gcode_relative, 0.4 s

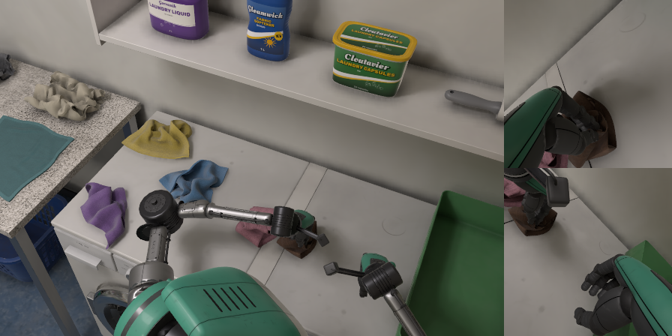R 507 -79 976, 0 1 -100, 89 46 1, 26, tips 15 26 124, 21 67 125, 4 67 125, -12 68 121, -28 70 109. L 560 144 891, 0 0 -100, -98 -20 0, 0, tips 16 -40 125, 23 -51 126, 7 -51 127, -12 -48 121, -28 -50 109. Base. Camera -160 -311 2066, 52 46 -72, 67 -74 0

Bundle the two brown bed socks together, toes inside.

T1 G91 G1 X0.0 Y0.0 Z0.0 A0.0 B0.0 C0.0 S26.1
T2 G91 G1 X0.0 Y0.0 Z0.0 A0.0 B0.0 C0.0 S36.3
T2 M100 (thumb) -3.9 52.0 15.6
T2 M100 (index) 1.0 -39.3 7.0
T2 M100 (middle) -0.9 -31.5 4.4
T2 M100 (ring) 0.9 -15.2 -1.1
T2 M100 (little) 1.1 -15.3 -1.1
